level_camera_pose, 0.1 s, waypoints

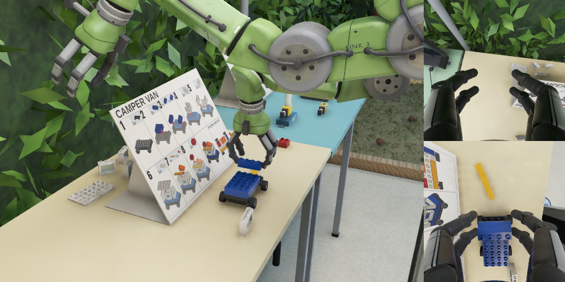R 112 545 1128, 7 98 16, 92 0 -40, 58, tips 18 -37 146, 18 37 147, -18 37 146, -18 -37 146. L -254 251 860, -53 82 19, 34 0 94, 59, tips 18 38 147, 18 -37 147, -18 -37 147, -18 38 147. Base. Camera 629, 0 40 92, 100 0 0
R528636532507598516592500460058t500500500i500500500m500500500r500500500 L437563465447582519534500594059t500500500i500500500m500500500r500500500 B500500500

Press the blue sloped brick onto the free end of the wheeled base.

R528636532507599516592500460058m500486498r500515498 L437563465447582519534500594060
